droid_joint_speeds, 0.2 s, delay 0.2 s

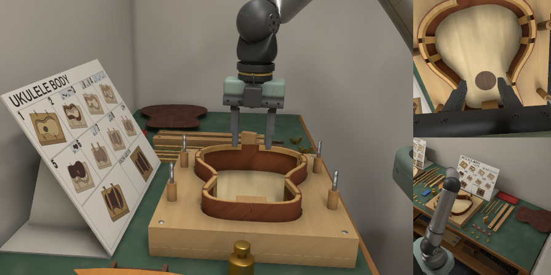R joints 9 34 47 97 -28 62 -38, 517 218 143, 0 0 -100, -99 11 0, 53. Torso joints 505. Base. Camera 545 995 398, 7 -95 -31, -100 -8 1

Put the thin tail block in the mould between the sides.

[0.60, -0.21, -0.05, 0.26, 0.16, -0.14, -0.42, 0.52, 0.000, 0.000, 0.000, 0.00]
